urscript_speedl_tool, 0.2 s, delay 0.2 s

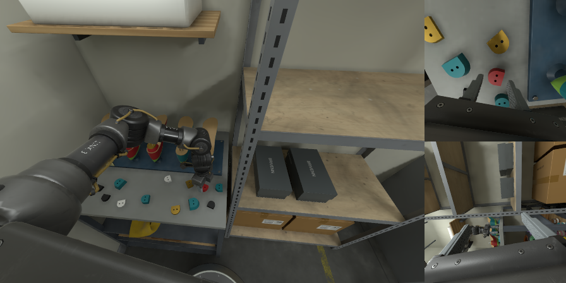R 215 774 -106, 14 -10 98, 14 99 8, 110. L -42 708 383, 0 100 0, 44 0 90, 52. Base. Camera 748, 0 73 69, 100 0 0

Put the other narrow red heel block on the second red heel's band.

speedl(in_tool([0.000, 0.000, 0.000, 0.00, 0.00, 0.00]), a=5) # right
rq_move(0) # right
speedl(in_tool([-0.001, 0.000, 0.031, 0.00, 0.00, 0.00]), a=5) # left
rq_move(175) # left
set_base([0.000, 0.000, 0.00])
